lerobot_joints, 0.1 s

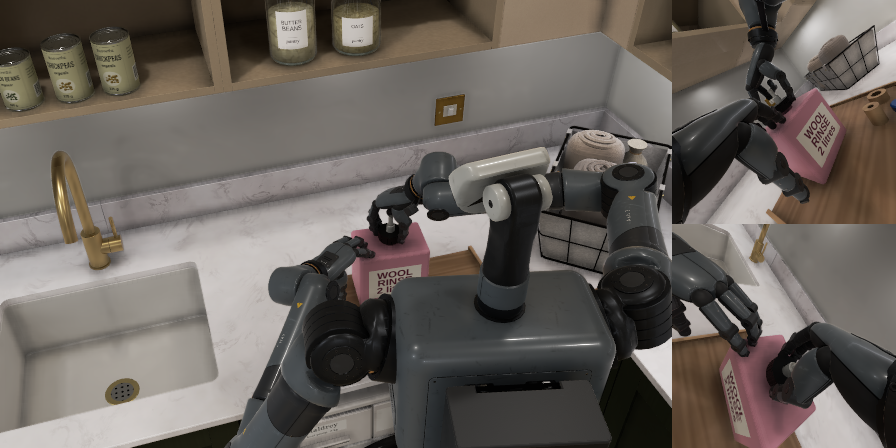R joints 83 40 -84 101 66 -47 40, 578 93 1101, -2 0 -100, 67 75 -1, 43, tips 15 18 123, 26 76 125, 6 78 125, -13 41 59. L joints -15 33 -7 135 49 -44 -17, 495 177 1059, 42 -32 -85, -68 51 -53, 96, tips 17 13 122, 29 -104 124, 6 -107 124, -18 -107 121. Torso joints 789. Camera -619 228 2108, 78 -1 -63, -4 -100 -3
{"right_j1.pos": 83.0, "right_j2.pos": 39.8, "right_j3.pos": -83.6, "right_j4.pos": 100.9, "right_j5.pos": 65.8, "right_j6.pos": -47.3, "right_j7.pos": 40.0, "right_grip.pos": 45, "right_thumb_x.pos": 15.3, "right_thumb_y.pos": 17.8, "right_thumb_z.pos": 123.4, "right_index_x.pos": 26.2, "right_index_y.pos": 76.2, "right_index_z.pos": 124.7, "right_middle_x.pos": 5.6, "right_middle_y.pos": 77.8, "right_middle_z.pos": 124.6, "right_ring_x.pos": -13.3, "right_ring_y.pos": 40.6, "right_ring_z.pos": 59.0, "left_j1.pos": -15.4, "left_j2.pos": 32.9, "left_j3.pos": -6.5, "left_j4.pos": 135.1, "left_j5.pos": 49.2, "left_j6.pos": -43.6, "left_j7.pos": -17.0, "left_grip.pos": 100, "left_thumb_x.pos": 16.9, "left_thumb_y.pos": 13.0, "left_thumb_z.pos": 121.8, "left_index_x.pos": 28.8, "left_index_y.pos": -103.6, "left_index_z.pos": 124.1, "left_middle_x.pos": 5.6, "left_middle_y.pos": -107.0, "left_middle_z.pos": 124.4, "left_ring_x.pos": -18.0, "left_ring_y.pos": -107.0, "left_ring_z.pos": 121.0, "t1.pos": 788.6}

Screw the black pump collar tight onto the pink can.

{"right_j1.pos": 82.7, "right_j2.pos": 35.7, "right_j3.pos": -84.1, "right_j4.pos": 101.7, "right_j5.pos": 52.1, "right_j6.pos": -61.5, "right_j7.pos": 70.6, "right_grip.pos": 29, "right_thumb_x.pos": 20.8, "right_thumb_y.pos": 58.5, "right_thumb_z.pos": 109.3, "right_index_x.pos": 24.3, "right_index_y.pos": 54.0, "right_index_z.pos": 119.5, "right_middle_x.pos": 5.6, "right_middle_y.pos": 53.8, "right_middle_z.pos": 116.6, "right_ring_x.pos": -13.3, "right_ring_y.pos": 41.1, "right_ring_z.pos": 58.0, "left_j1.pos": -14.9, "left_j2.pos": 33.1, "left_j3.pos": -7.0, "left_j4.pos": 134.4, "left_j5.pos": 48.5, "left_j6.pos": -44.7, "left_j7.pos": -16.6, "left_grip.pos": 91, "left_thumb_x.pos": 16.8, "left_thumb_y.pos": 12.6, "left_thumb_z.pos": 122.0, "left_index_x.pos": 27.8, "left_index_y.pos": -91.0, "left_index_z.pos": 127.1, "left_middle_x.pos": 5.6, "left_middle_y.pos": -105.4, "left_middle_z.pos": 125.0, "left_ring_x.pos": -18.0, "left_ring_y.pos": -107.0, "left_ring_z.pos": 121.0, "t1.pos": 788.2}
